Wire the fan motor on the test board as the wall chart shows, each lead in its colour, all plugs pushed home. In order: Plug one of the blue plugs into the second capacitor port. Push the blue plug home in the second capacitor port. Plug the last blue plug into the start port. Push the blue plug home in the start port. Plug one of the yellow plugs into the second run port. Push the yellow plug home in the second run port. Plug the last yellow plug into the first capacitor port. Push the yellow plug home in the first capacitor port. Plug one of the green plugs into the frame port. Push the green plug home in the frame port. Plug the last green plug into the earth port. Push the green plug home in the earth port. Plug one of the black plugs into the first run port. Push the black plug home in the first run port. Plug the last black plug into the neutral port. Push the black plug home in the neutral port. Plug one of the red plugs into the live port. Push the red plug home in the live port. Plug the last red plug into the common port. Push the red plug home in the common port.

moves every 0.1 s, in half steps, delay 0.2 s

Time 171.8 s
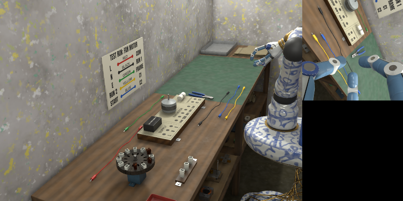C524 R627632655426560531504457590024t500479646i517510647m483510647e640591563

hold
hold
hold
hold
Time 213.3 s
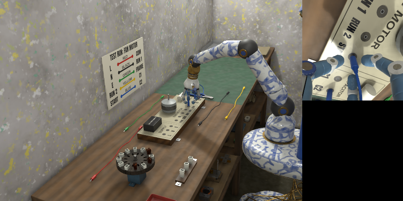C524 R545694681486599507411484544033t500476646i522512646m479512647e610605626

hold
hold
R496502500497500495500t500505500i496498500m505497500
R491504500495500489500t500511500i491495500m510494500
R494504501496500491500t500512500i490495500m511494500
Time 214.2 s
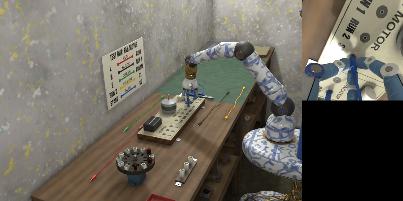C524 R544695681491599505411490544011t500487647i512507647m489507646e606608627

Rt500511494i487493492m514492492
R500502500t500512494i486492491m515491491
R500504500t500513493i484491490m517490489
R500508500
R500514500t500514493i483490490m517490489
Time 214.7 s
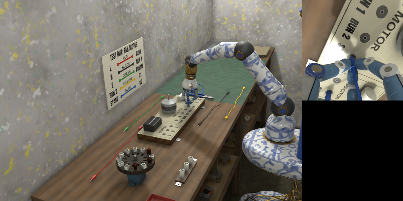C524 R544695681491599505411490544007t500489646i511506646m491506646e606608627

R500518500t500516491i481488487m520488486
R500522500t500518489i478487484m523486483
R500524500t500519489i477486483m524485482
R500518500i476486483
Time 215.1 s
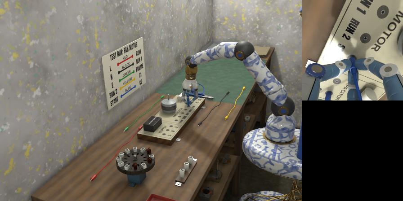C524 R544696681491599505411490544007t500489645i511506645m491506645e606608627

Rt500521488i474485481m526484480
Rt500521487i474484480m526483479
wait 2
R499510498t500518489i477486483m523485482
R499504498t500507495i488492492m511492492
R500500500t500495501i502500500m496500500
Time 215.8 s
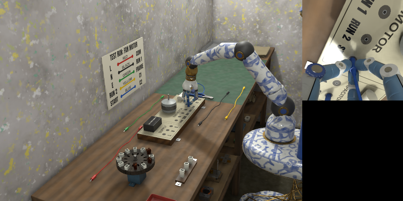C524 R544697681491599505411489544006t500490645i510507645m492506645e606608627

R500496500t500490502i507503502m491504502
R502488499503500505500t500490502i508504502m490505502
R505480497506500513500m491504502
R520470490510500522500t500498500i503501500m494503501
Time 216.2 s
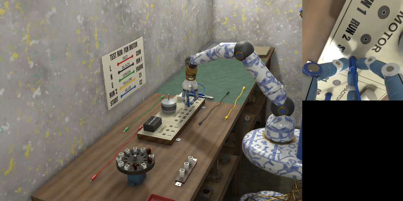C524 R544695681490599505411488544020t500481647i515509646m485509646e607607627

R532462484512502525500t500501500
R541446480506504517500i499500500m500501500
R543434479495510504500m503499499
R543436484479524493500
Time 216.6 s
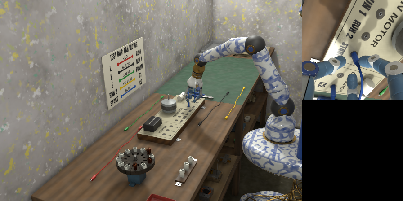C524 R550687678475596512414472544028t500479647i518510646m479512647e622599621

R542444486465538488500
R543458488460544486500m501499500
R550470489459544484500
R556488491459544484500
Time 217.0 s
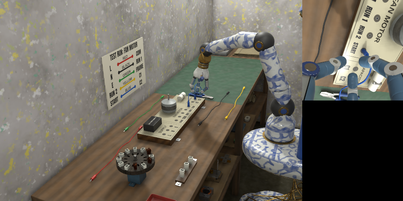C524 R559676675482598497426488567025t500480647i517510647m482510646e627597621

R558506492459544484500
R560520491457544485500
R558526492457544485500
R557528495460544486500
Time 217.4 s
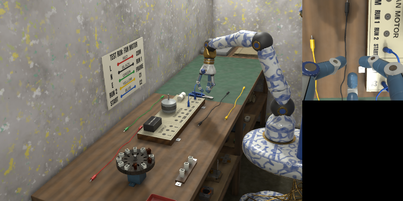C524 R571676672487596474451517586025t500480647i517510647m482510647e626598625

R557530495460542486500
R556532493460542486500
R556534493460544486500
R556534493460544486500
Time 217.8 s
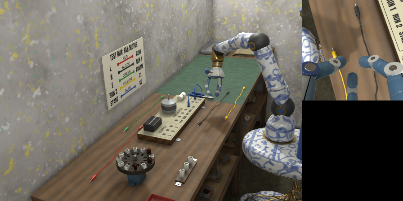C524 R583682670484586451482546587025t500480647i517510647m482510647e624600632

R556536493460542486500
R556538491460542486500
R553540490463540487500e483526544
R548540488471532490500
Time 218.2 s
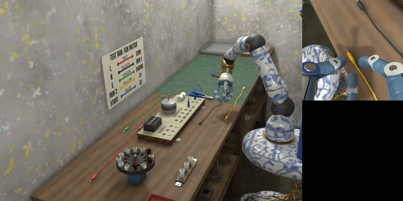C524 R595689667473571435513570570025t500480647i517510647m482510647e622604640

R540542487481520493500
R527536487492508497500
R514530491
R504516494
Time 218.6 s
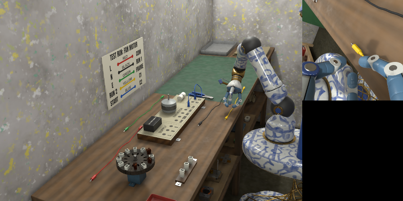C524 R603698664464561430527579555025t500480647i517510647m482510647e620608647

hold
R500500500
hold
R499500498
R491504491500502500500
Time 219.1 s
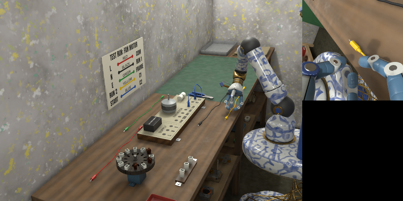C524 R603700664465562430527579555025t500480647i517510647m482510647e619609648

R481508483
R468518471
R464526462500502500500
R472530465
